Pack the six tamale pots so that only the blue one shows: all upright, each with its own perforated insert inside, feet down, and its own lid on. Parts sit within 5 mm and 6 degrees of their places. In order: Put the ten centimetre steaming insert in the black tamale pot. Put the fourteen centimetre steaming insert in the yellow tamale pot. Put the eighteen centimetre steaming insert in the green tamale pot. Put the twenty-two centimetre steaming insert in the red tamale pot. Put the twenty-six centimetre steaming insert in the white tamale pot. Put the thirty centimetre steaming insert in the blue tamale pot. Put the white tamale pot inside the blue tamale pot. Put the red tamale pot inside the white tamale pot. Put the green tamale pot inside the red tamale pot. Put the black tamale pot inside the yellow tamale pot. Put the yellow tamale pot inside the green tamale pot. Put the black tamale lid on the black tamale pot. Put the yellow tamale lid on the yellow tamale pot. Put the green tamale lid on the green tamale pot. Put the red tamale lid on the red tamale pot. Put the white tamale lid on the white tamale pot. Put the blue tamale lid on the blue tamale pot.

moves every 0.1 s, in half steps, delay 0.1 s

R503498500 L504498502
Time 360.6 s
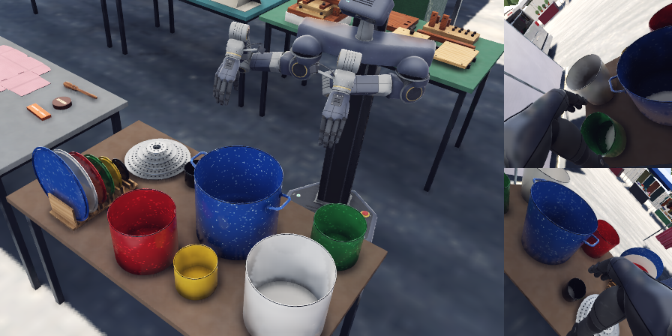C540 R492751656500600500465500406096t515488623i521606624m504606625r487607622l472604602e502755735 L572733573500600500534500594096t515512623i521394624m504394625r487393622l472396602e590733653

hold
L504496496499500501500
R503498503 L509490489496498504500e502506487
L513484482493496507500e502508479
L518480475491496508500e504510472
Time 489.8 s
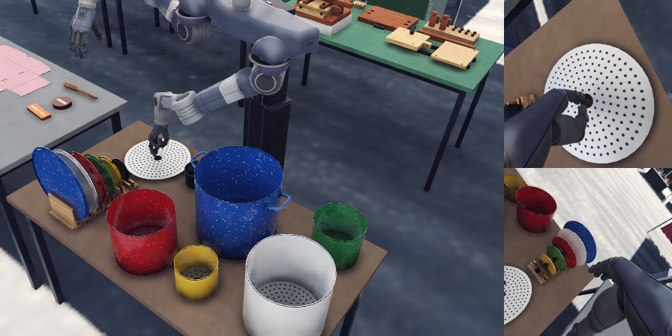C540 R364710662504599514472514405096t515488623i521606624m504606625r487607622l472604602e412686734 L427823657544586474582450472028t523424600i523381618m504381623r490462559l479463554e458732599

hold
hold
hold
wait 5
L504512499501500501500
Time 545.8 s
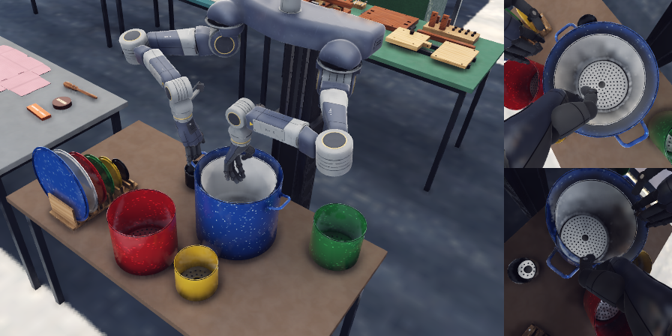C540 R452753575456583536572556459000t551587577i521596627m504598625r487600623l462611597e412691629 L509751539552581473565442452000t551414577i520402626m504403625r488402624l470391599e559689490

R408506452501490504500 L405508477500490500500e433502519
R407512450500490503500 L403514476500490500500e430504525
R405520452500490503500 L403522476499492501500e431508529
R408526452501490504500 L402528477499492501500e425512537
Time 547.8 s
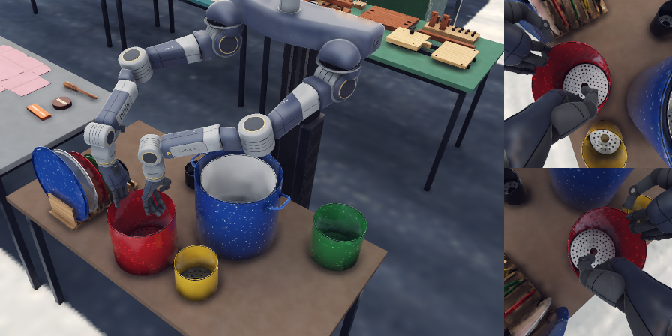C540 R396774546447580529576560475000t551586577i521597627m504598625r487600623l462611597e416697606 L451773524558580484572440465000t551414577i520402626m504403625r488402624l470391599e514699519

hold
R503502500 L506500500
R506518500 L506516497
R507534499 L507534496
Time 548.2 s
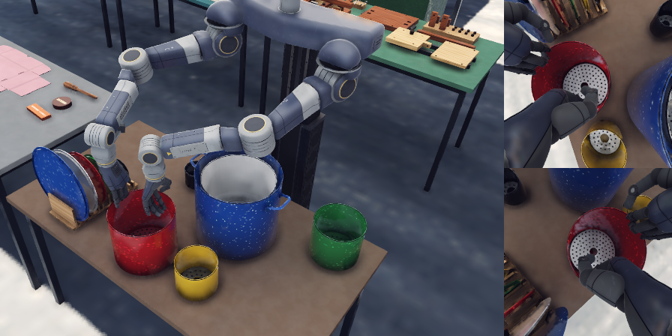C540 R396775545447580529576560475000t551586577i521597627m504598625r487600623l462611597e417697606 L451774524558580484572440465000t551414577i520402626m504403625r488402624l470391599e514699518

R507544499 L506544497
R503544500 L506544497
R497536503 L507538499
R493526507500500500500 L510530499
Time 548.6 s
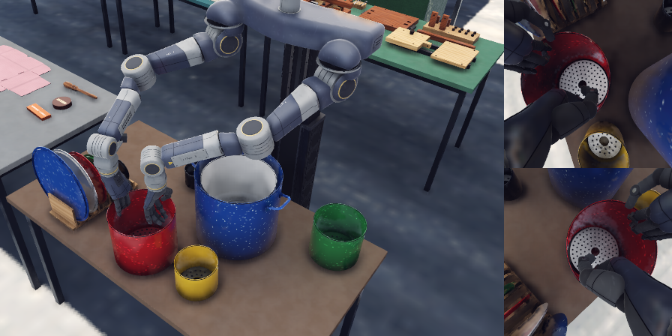C540 R396784545447579529576560475000t551586577i521597627m504598625r487600623l462611597e419702604 L451784523559580484572440465000t551414577i520402626m504403625r488402624l470391599e513703522

R487512509 L517516495
R483502511e500496494 L524506491
R478496512 L527502488
R476496512 L529502487t499500500e519496474
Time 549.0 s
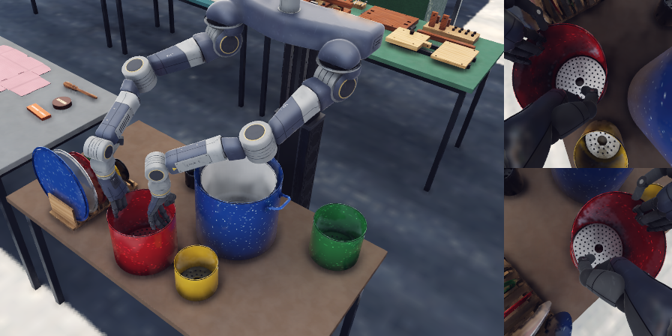C540 R392787547447580529576560475000t551586577i521598627m504598625r487600623l462611597e419704604 L455787522558580484572440465000t551414577i520402626m504403625r488402624l470391599e515706520

R473496515 L529502487
R467498517 L532504484
R461498520i500496502 L537506481i500506502m500505501
R458500523i501494502 L542508480i500507502
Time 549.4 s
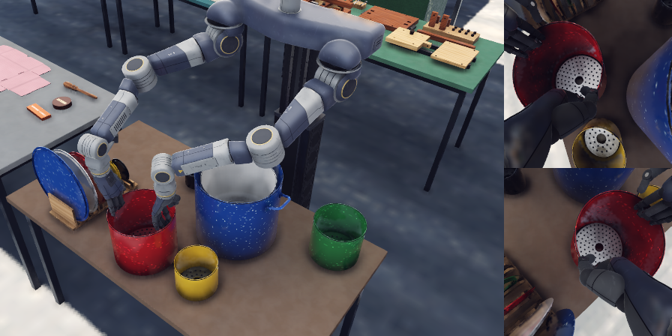C540 R390787548449582527578557475005t551586577i521607624m504605624r487606622l462611597e419704604 L457787520555582485574443464005t550414577i520394624m504395624r488394622l470391599e520705515

R461500523 L537510481t500500499i500510503
Li500512504
R470498520 L533508483t499500499
R471494519t499500499 L533504483
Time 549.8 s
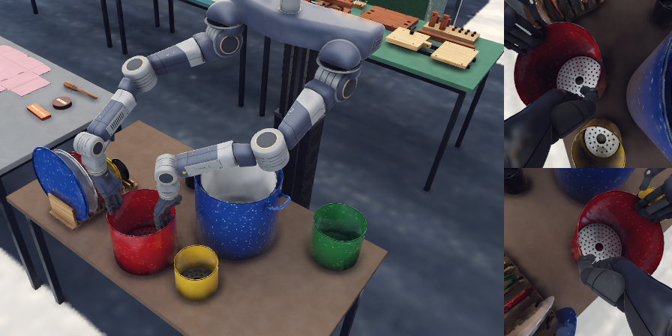C540 R388786548451583526580555475010t551586577i521613621m504611623r487611620l462611597e419704604 L458787520554583485575445464008t550414576i520391623m504391623r487391621l470391599e523705512

R471488519 L530498483
R473480517 L530490483
R471472519 L530482485
R472466520 L530476485t499500499
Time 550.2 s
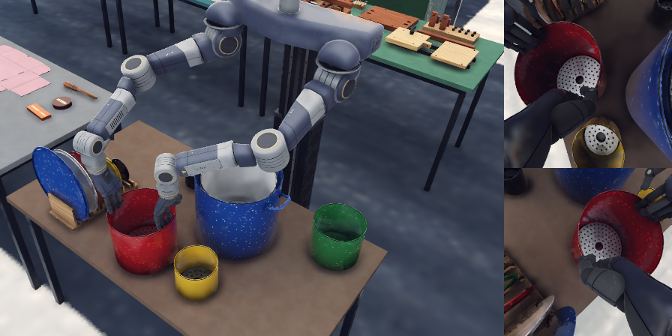C540 R388785548450583526580555475012t550586576i521615620m504613622r487613619l462611597e419703605 L459785519554583485575444464009t549414575i520390622m504390623r487390620l470391599e524705511

R472468520t499500499 L529478487
R471472519 L527482485
L527492485
R470490517 Lt502500501
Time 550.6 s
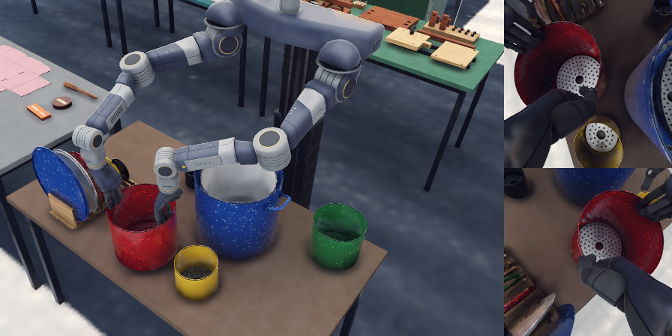C540 R388779548450583526579556476013t549586575i521615620m504613622r487613619l462611597e417701606 L459780520554583485575444464009t548414575i520390622m504390623r487390620l470391599e524703509

Lt502500502
Rt502500501 L527502485t502500502
Rt502500502
hold
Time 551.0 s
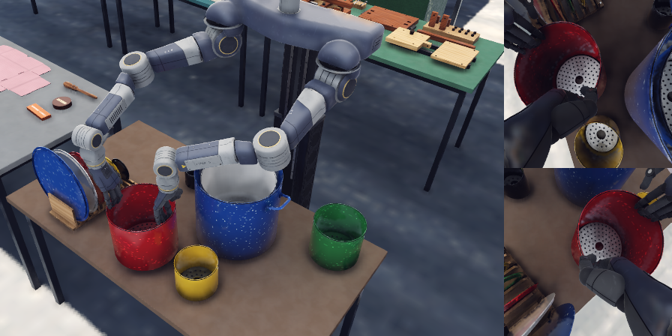C540 R388779548450583526579556476012t550586576i521615620m504613622r487613619l462611597e417701606 L459780520555583485575444464009t550414576i520390622m504390623r487390620l470391599e524702509

hold
hold
R471472519e494478500 L527480485493498490500
R471446519504504510500 L527454485
